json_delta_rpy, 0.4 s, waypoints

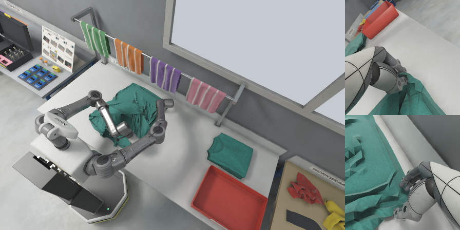R 853 -179 32, 0 0 -100, 81 59 0, 51, tips 13 17 134, 25 85 135, 6 85 136, -11 85 132. L 376 -220 52, 0 -1 -100, 0 100 -1, 0, tips 19 -53 131, 26 -64 137, 6 -57 134, -11 -53 132. Base. Camera -33 -627 1461, 50 20 -84, 52 -85 11

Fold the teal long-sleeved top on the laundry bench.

{"right": {"position": {"x": 0.0, "y": 0.0, "z": -6.0}, "rotation": {"roll": -0.4, "pitch": -0.5, "yaw": 0.7}, "grip": 0.49, "thumb": {"thumb_x": 0.4, "thumb_y": -0.3, "thumb_z": 0.0}, "index": {"index_x": 0.3, "index_y": -0.8, "index_z": -0.1}, "middle": {"middle_x": 0.0, "middle_y": 0.1, "middle_z": 0.0}, "ring": {"ring_x": 0.0, "ring_y": -0.5, "ring_z": 0.0}}, "left": {"position": {"x": -0.9, "y": 0.1, "z": 0.5}, "rotation": {"roll": 0.6, "pitch": 0.3, "yaw": 0.1}, "thumb": {"thumb_x": 4.0, "thumb_y": -30.0, "thumb_z": -19.0}, "index": {"index_x": -4.8, "index_y": 28.4, "index_z": -13.5}, "middle": {"middle_x": -0.2, "middle_y": 10.3, "middle_z": -5.3}, "ring": {"ring_x": 0.0, "ring_y": 0.1, "ring_z": 0.0}}, "base": {"forward": 0.1, "left": 0.0, "turn_left": 0.0}}
